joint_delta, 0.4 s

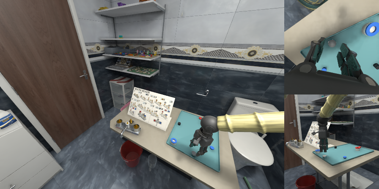R joints 148 61 11 136 -88 -56 -47, 489 -357 84, 0 1 -100, 97 24 1, 48. Torso joints 630. Base. Camera 141 -1 702, 86 0 -51, 0 -100 0

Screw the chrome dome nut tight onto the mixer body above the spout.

R494496500499494504504500 B500500500
